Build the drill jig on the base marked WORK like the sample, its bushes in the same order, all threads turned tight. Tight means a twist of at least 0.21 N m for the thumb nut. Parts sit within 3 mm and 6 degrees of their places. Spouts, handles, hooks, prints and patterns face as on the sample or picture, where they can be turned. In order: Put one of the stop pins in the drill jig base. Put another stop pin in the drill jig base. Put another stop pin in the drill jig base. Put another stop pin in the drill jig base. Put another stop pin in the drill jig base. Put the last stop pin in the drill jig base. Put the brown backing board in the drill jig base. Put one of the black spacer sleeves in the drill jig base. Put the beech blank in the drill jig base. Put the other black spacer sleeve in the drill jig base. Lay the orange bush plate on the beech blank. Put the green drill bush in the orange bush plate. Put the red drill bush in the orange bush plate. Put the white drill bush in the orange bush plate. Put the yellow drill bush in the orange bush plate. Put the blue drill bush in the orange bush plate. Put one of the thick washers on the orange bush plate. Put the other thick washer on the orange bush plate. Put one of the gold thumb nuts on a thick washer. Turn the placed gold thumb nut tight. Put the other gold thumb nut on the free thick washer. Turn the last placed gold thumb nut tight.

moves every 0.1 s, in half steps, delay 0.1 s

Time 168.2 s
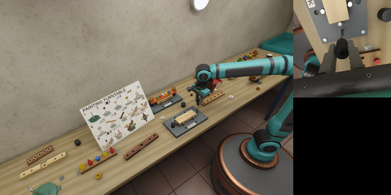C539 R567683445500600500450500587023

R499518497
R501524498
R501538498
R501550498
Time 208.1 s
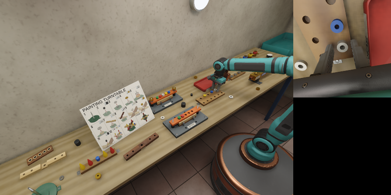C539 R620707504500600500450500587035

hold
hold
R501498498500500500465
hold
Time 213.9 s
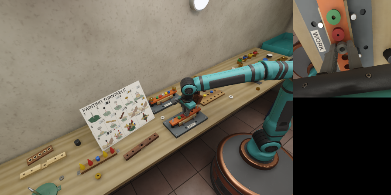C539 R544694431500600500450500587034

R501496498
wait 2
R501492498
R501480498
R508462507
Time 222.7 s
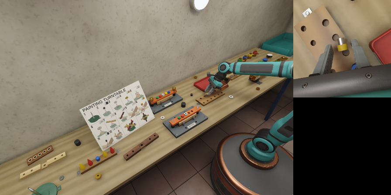C539 R599705493453588494488500599037

hold
R500504498
hold
hold
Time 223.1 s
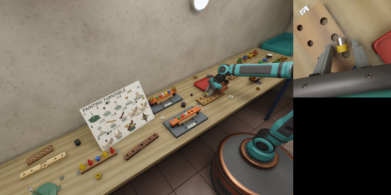C539 R599707493452587494488500599037

R500500498500500498463
hold
hold
hold
hold
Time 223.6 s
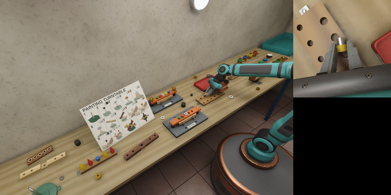C539 R599707493452588494488500599019

hold
R500494498
R500482498
R501468494502498498500
R499460488507494495500
R502464486514490488500
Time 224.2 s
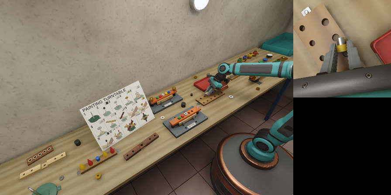C539 R599703492454588494486499599019

R504476488519484480500
R505488493522480475500
R505494497525478472500
R505498495525478471500
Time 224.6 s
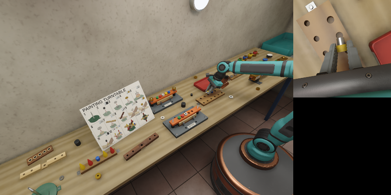C539 R600700491466594502475489596019

R505496495526478472500
R506496494525476472500
R504496495524476473500
R504498495525478471500
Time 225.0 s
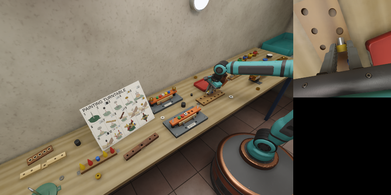C539 R601700490482598513459481589019

R504498495524478472500
R505496496525478473500
R506496494525478473500
R504496493526478471500
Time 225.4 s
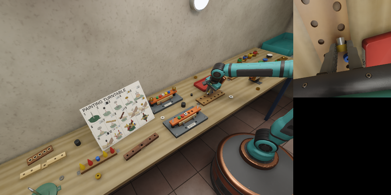C539 R601700490496596526444476579019

R503496495525478471500
R504496495525478471500
R504496495524478473500
R503496494525478471500
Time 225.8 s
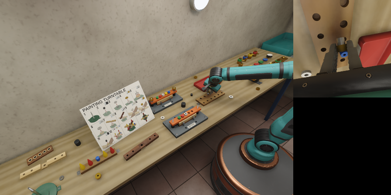C539 R602699489509590543428477565019

R502494496526478472500
R500494497526476472500
R502494496525476473500
R502496496524478471500
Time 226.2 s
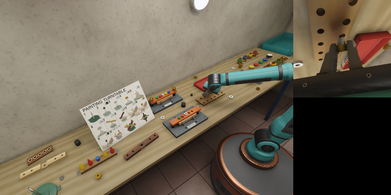C539 R602699489516581556417480552019

R502496496525478472500
R501496497525478472500
R502496495524478472500
R500494496525478473500
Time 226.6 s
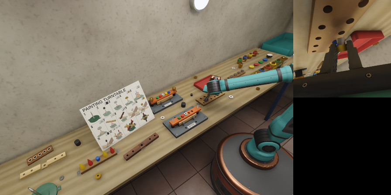C539 R602698489521568570408489538019

R500496496525478472500
R500504494521480477500
R499516490513486483500
R499526488508494491500
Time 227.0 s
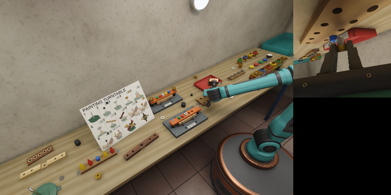C539 R602699488520555581403499525019

R498526492503498497500
R499524494
R501518498
R501512498
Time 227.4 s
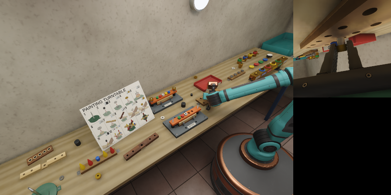C539 R602704487521554582403500525019

hold
hold
R501502498498500500515
hold
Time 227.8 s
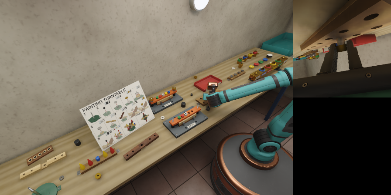C539 R602705487520554582403499525030

hold
hold
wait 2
R500496498
R500488498496500501500
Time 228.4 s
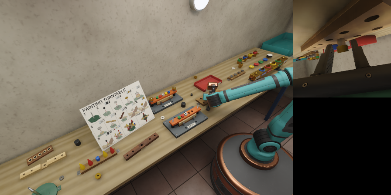C539 R602705487520554582403499525034

R500480498490500502500
R501468498481502507500
R501460498474506511500
R503468497470514514500
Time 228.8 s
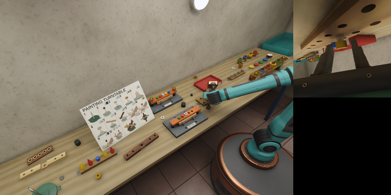C539 R602701487520560577403499525034

R503480497472520518500
R503494497473526520500
R503496495473528521500
R500496496472528521500
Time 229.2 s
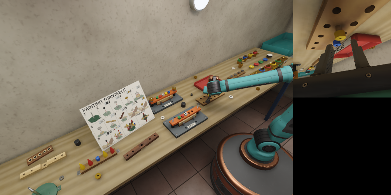C539 R602698487521575563408494538034

R500496496472528521500
R501496497472528520500
R503496496474528519500
R500496496474528518500
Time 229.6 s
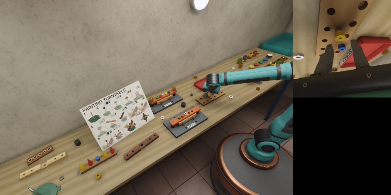C539 R602698487520587545416491554034

R499496496475528520500
R499496496476526518500
R500496497477522516500
R500496497482518513500
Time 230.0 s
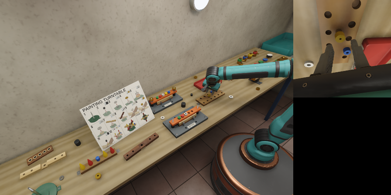C539 R602698486515595528428491569034

R500496497487514510500
R500498497490510507500
R500498497492508506500
R500498497492508506500
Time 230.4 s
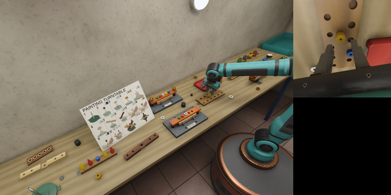C539 R602697486511598519434493575034

R500496497492508506500
R501496498492508506500
R500496497492508506500
R500496497493508505500
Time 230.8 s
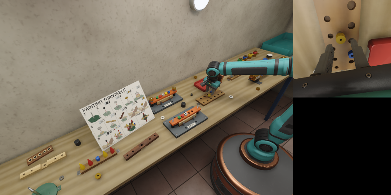C539 R602697486508599513438495579034

R500496497494510505500
R501498498494510505500
R500498497493508507500
R500498497493508507500
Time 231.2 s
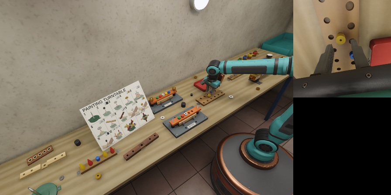C539 R602697486505600508443496582034

R499496497491508506500
R501496498491508506500
R501498498491508506500
R501500498494506506500
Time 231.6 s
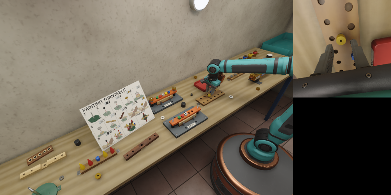C539 R602697486502600503447499585034

R501502498495506504500
hold
hold
hold
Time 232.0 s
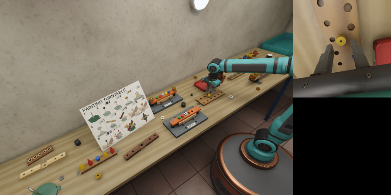C539 R602698486500600500450500587034

R500506496
R500514493
R500528493
R500534496
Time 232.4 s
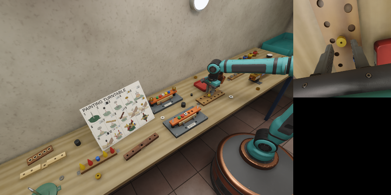C539 R601700486500600500450500587034

R502532497
R501522498
hold
hold
